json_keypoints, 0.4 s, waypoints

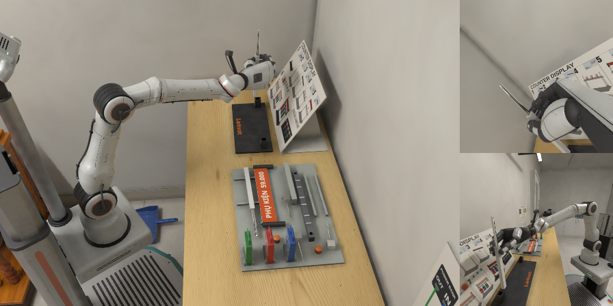R 854 109 257, 54 80 -25, 83 -56 -1, 10, tips 22 51 176, 34 83 178, 9 82 177, -15 61 79, -31 60 73. Base. Camera -112 -1056 1168, 42 60 -68, 80 -60 -3
{"arm": {"points": [789.1, 13.0, 286.9, 841.7, 117.6, 256.6, 866.5, 100.8, 256.4], "thumb": [22.4, 50.9, 176.2], "index": [33.9, 82.6, 177.8], "middle": [9.3, 81.7, 177.4], "ring": [-14.7, 60.6, 79.3], "little": [-31.4, 59.6, 72.5]}, "base": [0.0, 0.0, 0.000]}

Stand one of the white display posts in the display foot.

{"arm": {"points": [787.4, 14.8, 282.0, 845.2, 116.3, 252.6, 861.8, 105.0, 253.1], "thumb": [28.0, 78.3, 166.0], "index": [30.8, 66.5, 171.7], "middle": [8.0, 66.4, 169.8], "ring": [-14.2, 60.4, 79.3], "little": [-30.8, 59.5, 72.6]}, "base": [-0.2, 0.2, 0.000]}
